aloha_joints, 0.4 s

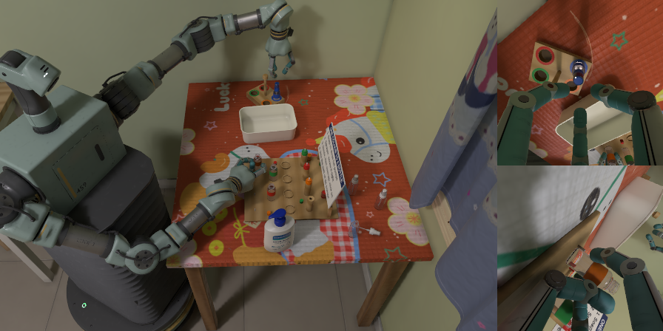R joints 47 -17 -69 68 -127 44 140, 404 394 27, 1 91 -41, 0 41 91, 34, tips 0 28 102, 20 11 149, -21 12 149. L joints 129 86 -117 55 -139 126 -49, 308 754 159, 1 0 -100, 89 45 1, 31, tips 0 23 146, 21 -11 147, -21 -12 147. Torso joints 251. Base. Camera 836 -369 1102, -33 54 -77, 87 48 -3
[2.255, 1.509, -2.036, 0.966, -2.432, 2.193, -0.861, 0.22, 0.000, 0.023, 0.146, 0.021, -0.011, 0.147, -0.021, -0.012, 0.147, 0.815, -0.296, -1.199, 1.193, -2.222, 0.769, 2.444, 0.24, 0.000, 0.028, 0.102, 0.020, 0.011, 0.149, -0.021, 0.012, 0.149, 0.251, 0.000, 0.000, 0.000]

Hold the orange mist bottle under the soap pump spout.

[2.251, 1.507, -2.037, 0.961, -2.427, 2.189, -0.861, 0.22, 0.000, 0.024, 0.146, 0.021, -0.012, 0.146, -0.020, -0.012, 0.146, 0.816, -0.298, -1.199, 1.189, -2.220, 0.768, 2.442, 0.11, 0.000, 0.028, 0.102, -0.001, 0.001, 0.144, 0.000, 0.002, 0.144, 0.251, 0.000, 0.000, 0.000]
